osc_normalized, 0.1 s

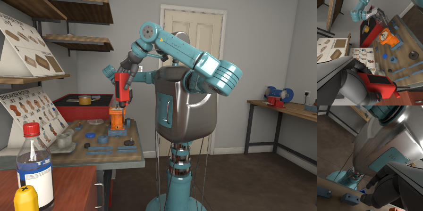R 307 -207 176, -1 2 -100, -83 56 2, 8, tips 15 30 125, 15 63 126, 7 43 74. L 458 270 325, 36 8 -93, -23 97 0, 36, tips 16 -21 124, 21 -72 125, 4 -72 125. Base. Camera 644 979 392, -43 -88 -19, -90 43 3

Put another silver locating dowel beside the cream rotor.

[-0.034, -0.062, -0.113, 0.003, -0.004, 0.021, 0.82, 0.000, 0.000, 0.000, 0.000, 0.000, 0.000, 0.000, 0.000, 0.000, 0.000, 0.000, 0.000, 0.000, 0.000, 0.000, 0.56, 0.000, 0.000, 0.000, 0.000, 0.000, 0.000, 0.000, 0.000, 0.000, 0.000, 0.000, 0.000]
